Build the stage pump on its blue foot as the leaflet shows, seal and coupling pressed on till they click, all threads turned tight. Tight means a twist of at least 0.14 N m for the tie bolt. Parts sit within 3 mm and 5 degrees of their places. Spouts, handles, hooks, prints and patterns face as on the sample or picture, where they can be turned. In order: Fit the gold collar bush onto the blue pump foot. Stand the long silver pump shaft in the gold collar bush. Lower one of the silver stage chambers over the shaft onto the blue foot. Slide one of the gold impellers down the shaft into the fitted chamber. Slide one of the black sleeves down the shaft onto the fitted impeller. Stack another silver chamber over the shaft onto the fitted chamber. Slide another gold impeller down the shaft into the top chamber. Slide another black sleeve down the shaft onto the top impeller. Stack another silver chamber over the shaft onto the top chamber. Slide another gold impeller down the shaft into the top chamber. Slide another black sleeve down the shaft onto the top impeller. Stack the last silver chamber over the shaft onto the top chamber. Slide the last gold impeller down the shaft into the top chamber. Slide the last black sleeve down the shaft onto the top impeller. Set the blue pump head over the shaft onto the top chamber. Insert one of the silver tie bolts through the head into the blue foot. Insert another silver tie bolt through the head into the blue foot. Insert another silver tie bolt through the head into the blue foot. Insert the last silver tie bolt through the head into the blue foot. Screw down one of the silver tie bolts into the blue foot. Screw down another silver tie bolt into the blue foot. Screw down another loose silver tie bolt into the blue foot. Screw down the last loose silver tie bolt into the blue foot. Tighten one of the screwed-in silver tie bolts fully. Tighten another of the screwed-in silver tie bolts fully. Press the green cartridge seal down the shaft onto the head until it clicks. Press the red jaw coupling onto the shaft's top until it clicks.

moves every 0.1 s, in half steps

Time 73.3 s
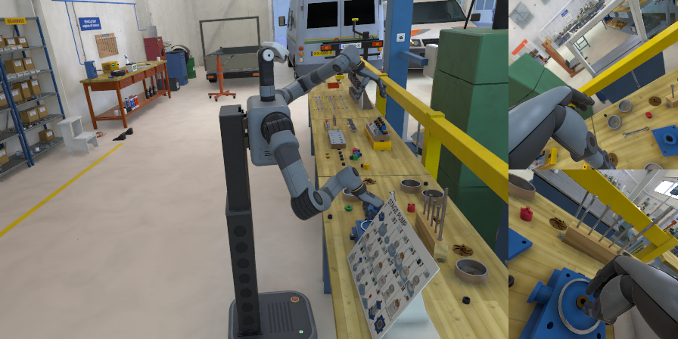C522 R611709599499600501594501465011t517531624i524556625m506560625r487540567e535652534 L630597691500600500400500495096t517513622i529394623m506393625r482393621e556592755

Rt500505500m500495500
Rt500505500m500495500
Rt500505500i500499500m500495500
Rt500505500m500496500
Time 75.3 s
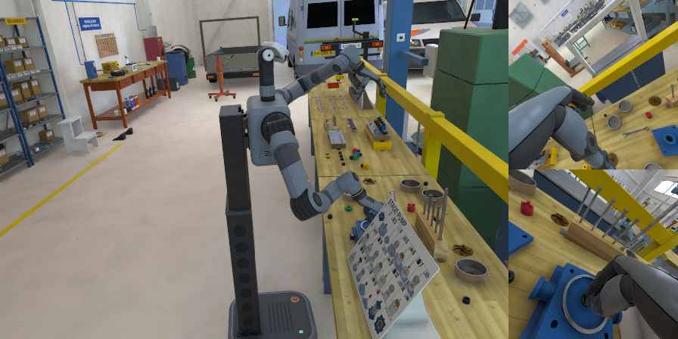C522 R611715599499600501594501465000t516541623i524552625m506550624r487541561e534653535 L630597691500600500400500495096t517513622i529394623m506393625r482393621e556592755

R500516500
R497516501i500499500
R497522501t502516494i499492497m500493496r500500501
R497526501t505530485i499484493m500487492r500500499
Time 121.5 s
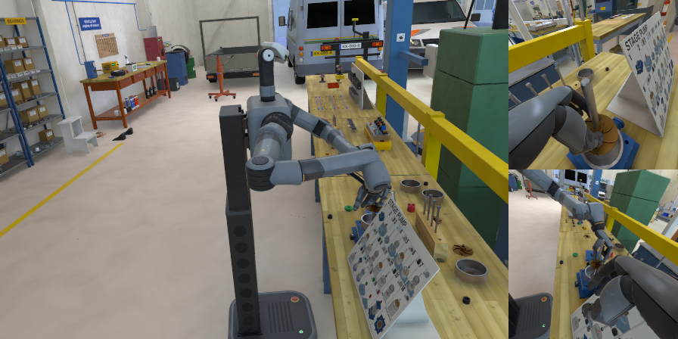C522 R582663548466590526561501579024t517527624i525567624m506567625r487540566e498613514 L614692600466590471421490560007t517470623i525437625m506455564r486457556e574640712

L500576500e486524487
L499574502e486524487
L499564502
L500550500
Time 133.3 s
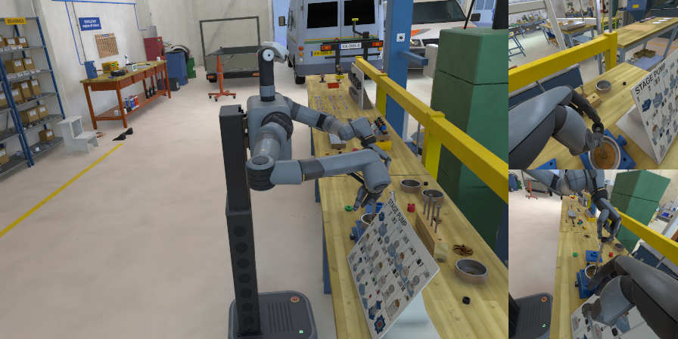C522 R582663548466590526561501579024t517527624i525567624m506567625r487540566e498612514 L614660601475590464408490538007t516471623i525439625m506455564r487458557e578632714

hold
hold
L500510500t504491499r500499500
L500526500
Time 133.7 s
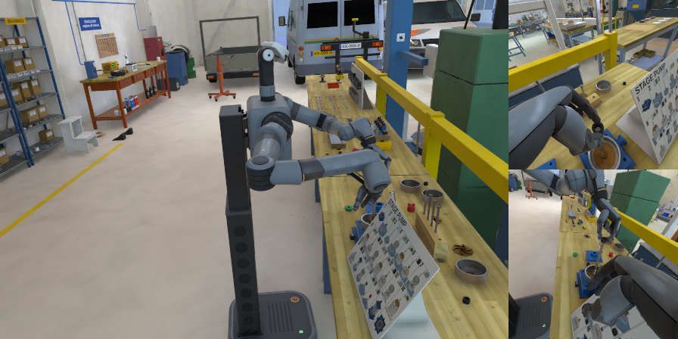C522 R582663548466590526561501579024t517527624i525567624m506567625r487540566e498612514 L614661600475590464408490538007t516471624i525439625m506455564r487458557e578632714

L498550499
L500568500
L499578502e485528500
L499582502t501491498e483528499
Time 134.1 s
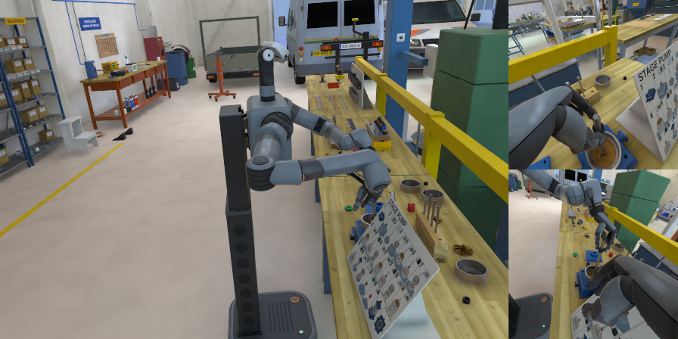C522 R582663548466590526561501579024t517527624i525567624m506567625r487540566e498612514 L614674600475590464408489538008t518471624i525439625m506455564r486457557e575638714

L500584500e482530496
L498584499
L498582499
L500580500
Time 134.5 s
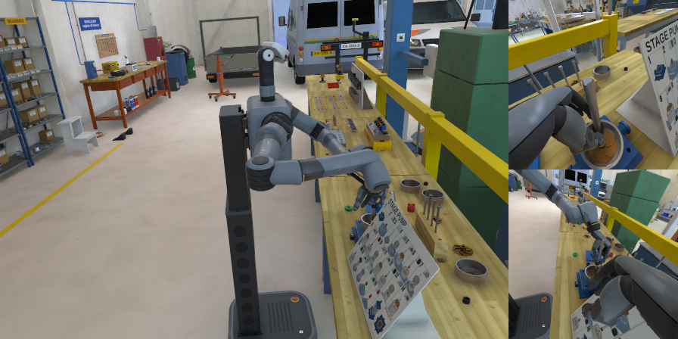C522 R582663548466590526561501579024t517527624i525567624m506567625r487540566e498612514 L614692600475590464408489538008t517471624i525439625m506455564r486457557e571644712

L500572500
L497560501
L499540502
L500526500
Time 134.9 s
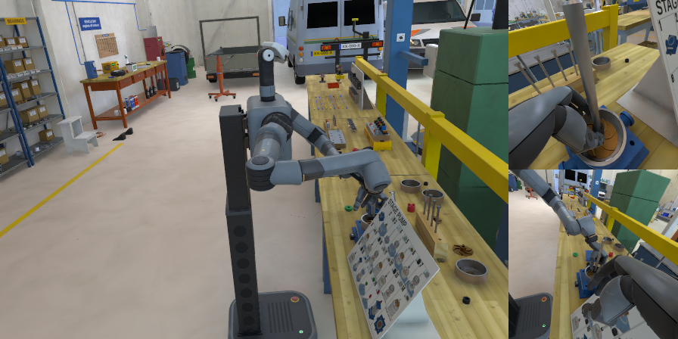C522 R582663548466590526561501579024t517527624i525567624m506567625r487540566e498612514 L614705600475590464408489538008t517471624i525439625m506455564r486457557e567649710

L500514500
L500508500
L500504500
hold
hold
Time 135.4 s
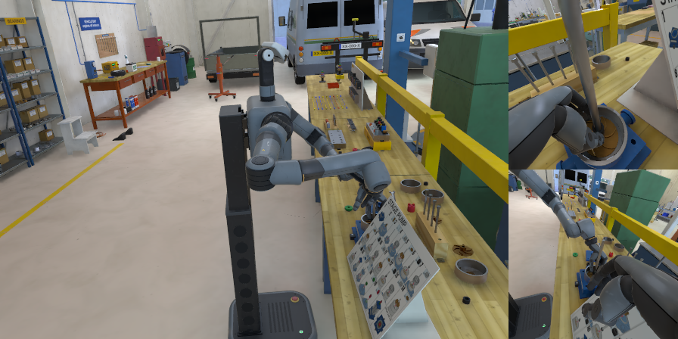C522 R582663548466590526561501579024t517527624i525567624m506567625r487540566e498612514 L614707600475590464408490538008t516472624i525439626m506455564r486457557e567650710

Lt501495499i500504499
Lt500501500i500501500
Li500499500
Lt500502500i500498500
Lt500502500i500498500
Lt500503500i500497500
Lt501505500i501493500m500501504r500501504
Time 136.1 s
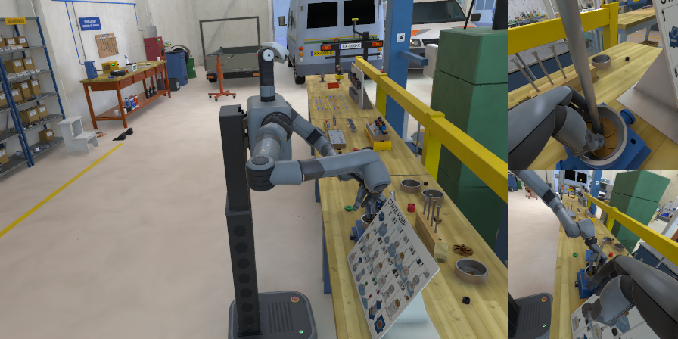C522 R582663548466590526561501579024t517527624i525567624m506567625r487540566e498612514 L614708600475590464408489538012t516474624i525436626m506455564r486457557e567650710

Lt501502499i501495499m500501507r500501505
Lm500502508r500501505
Lm500500506r500501505
L500498500t500499500m500500504r500501505
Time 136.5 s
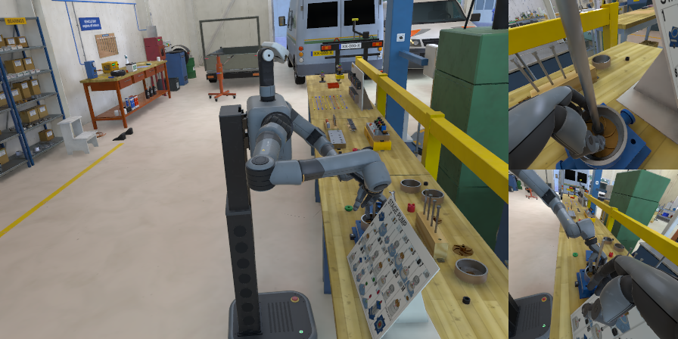C522 R582663548466590526561501579024t517527624i525567624m506567625r487540566e498612514 L614708600475590464408490538016t517476623i525432625m506457572r487459562e567650710

L500496500m500499503r500501504e505492502
L499488502
L501478503
L505464513
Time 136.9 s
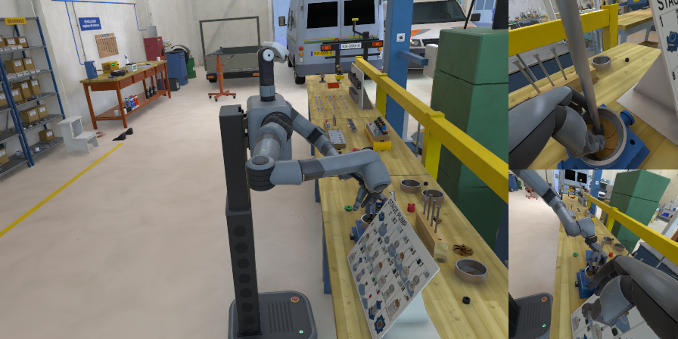C522 R582663548466590526561501579024t517527624i525567624m506567625r487540566e498612514 L614705601475590464408489538015t517476624i525431625m506456575r487459566e568649711

L512452527
L516448544
L520448555
L521458553
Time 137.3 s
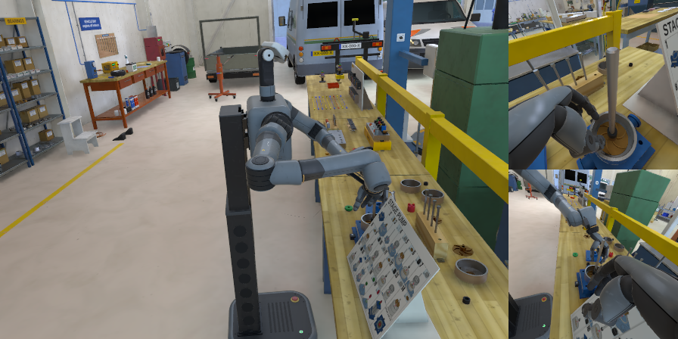C522 R582663548466590526561500579024t517527624i525567624m506567625r487540566e498612514 L617695609475590464408490538015t517476624i525431625m506456575r487459566e569643719

L515470540
L506484520
hold
L500498500
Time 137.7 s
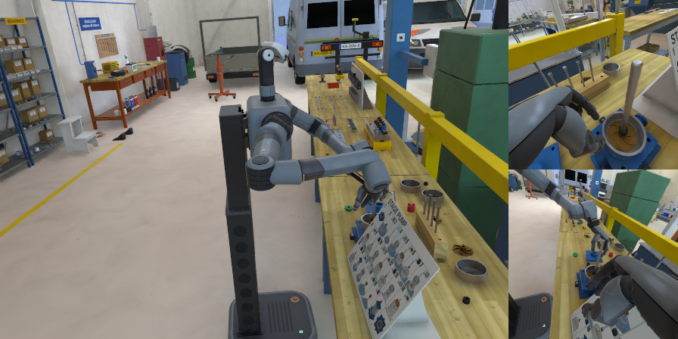C522 R582663548466590526561501579024t517527624i525567624m506567625r487540566e498612514 L619690614475590464408490538015t517476624i525431625m506456575r487459566e569641723

hold
hold
Lt499502500i500497500m500500501
Lt499516502i502481500m500496513r500500506
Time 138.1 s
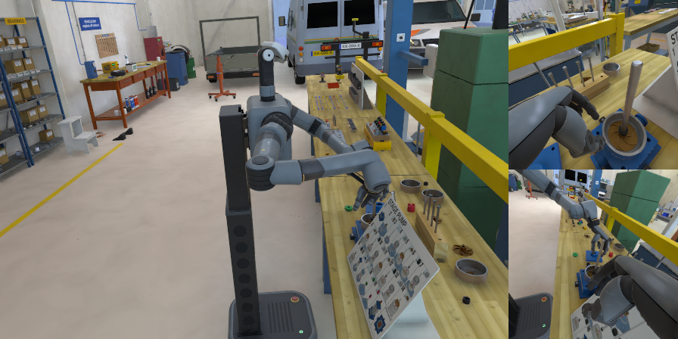C522 R582663548466590526561501579024t517527624i525567624m506567625r487540566e498612514 L619690615475590464408490538017t517477624i526430625m506456575r487460566e569640723

Lt499538498i504462495m500475533r500490529
Lt500552487i505448485m500435537r497453547
Lt501545482m500421520r494425536
Lt501528484i503475487m500440502r493425512
